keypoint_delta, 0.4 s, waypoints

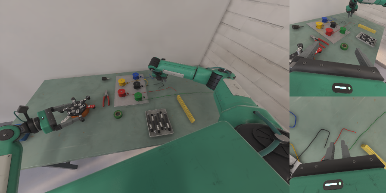R 159 537 618, 45 86 23, 84 -32 -44, 20. L -388 452 268, 69 30 66, 70 -1 -72, 110. Base. Head -20 50. Camera 641, 0 77 64, 100 0 0

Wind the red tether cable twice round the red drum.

R491512505534486497491510456 L501500499500501503498499501 B501500500 E501500
